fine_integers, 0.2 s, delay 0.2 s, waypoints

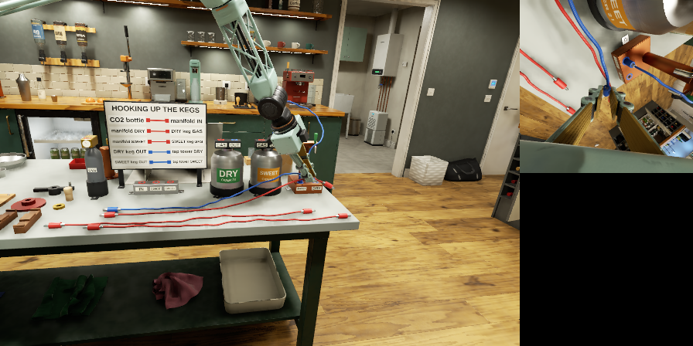R 1013 459 120, 53 22 -82, 44 76 49, 17. Camera 613 -580 497, 18 93 -33, 98 -18 5
101298,45932,12024,8006,24991,5341,1739

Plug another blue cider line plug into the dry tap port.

102809,47332,13896,11575,24979,7283,0
